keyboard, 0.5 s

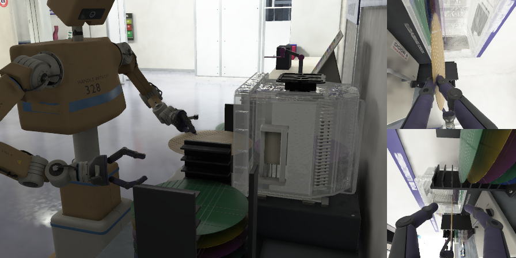R -163 437 1065, 99 0 15, 0 100 0, 52, tips 0 -35 146, 0 34 147. L -9 416 1425, 45 -6 -89, -3 -100 5, 0, tips 0 -24 142, 0 -35 158. Base. Camera 1455, -1 29 96, 100 2 0

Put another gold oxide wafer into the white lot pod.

R> a36 f7 s98 e9 L> d48 r4 s62 q18
